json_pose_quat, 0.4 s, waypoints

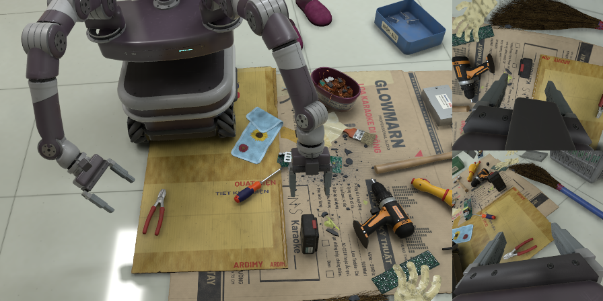R 582 -123 249, 29 69 -67, 88 -46 -10, 94. L 601 404 254, 35 -1 -94, 0 -100 1, 80. Camera 1331 278 1335, -63 -7 -77, -1 100 -9
{"right": {"position": [0.582, -0.123, 0.249], "rotation": [0.249, -0.792, -0.454, -0.325], "gripper": 0.094}, "left": {"position": [0.601, 0.404, 0.254], "rotation": [0.004, 0.985, 0.001, 0.175], "gripper": 0.080}}

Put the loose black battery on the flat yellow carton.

{"right": {"position": [0.582, -0.123, 0.160]}, "left": {"position": [0.608, 0.407, 0.142]}}
